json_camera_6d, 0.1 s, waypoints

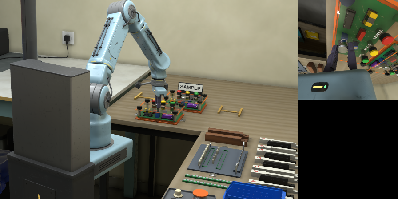R 37 18 2298, -4 96 29, -22 -29 93, 24. Base. Camera 775, 4 -95 -30
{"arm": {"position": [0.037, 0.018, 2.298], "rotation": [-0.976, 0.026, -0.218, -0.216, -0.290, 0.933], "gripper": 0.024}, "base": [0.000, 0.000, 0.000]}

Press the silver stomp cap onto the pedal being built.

{"arm": {"position": [0.037, 0.020, 2.297], "rotation": [-0.975, 0.019, -0.220, -0.216, -0.285, 0.934], "gripper": 0.000}, "base": [0.000, 0.000, 0.001]}
